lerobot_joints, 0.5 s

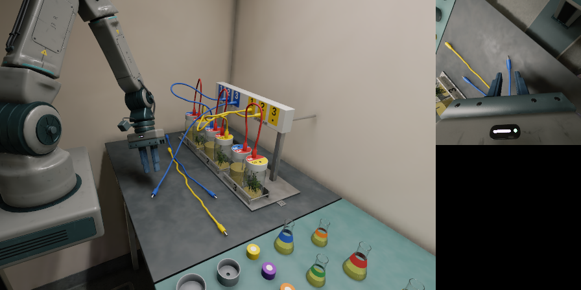R joints -54 28 -28 141 -20 27 3, 339 59 80, 0 -42 -91, -68 66 -31, 26. Torso joints 596. Base. Camera 166 -609 495, 48 76 -43, 86 -51 6
{"j1.pos": -53.6, "j2.pos": 28.4, "j3.pos": -27.8, "j4.pos": 140.6, "j5.pos": -20.3, "j6.pos": 27.4, "j7.pos": 3.5, "grip.pos": 24, "t1.pos": 596.1, "forward.pos": 0.0, "left.pos": 0.0, "turn_left.pos": 0.0}

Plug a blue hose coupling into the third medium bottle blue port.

{"j1.pos": -46.8, "j2.pos": 39.7, "j3.pos": -25.1, "j4.pos": 140.3, "j5.pos": -20.3, "j6.pos": 17.0, "j7.pos": 0.4, "grip.pos": 24, "t1.pos": 596.1, "forward.pos": 0.2, "left.pos": 0.0, "turn_left.pos": 0.0}
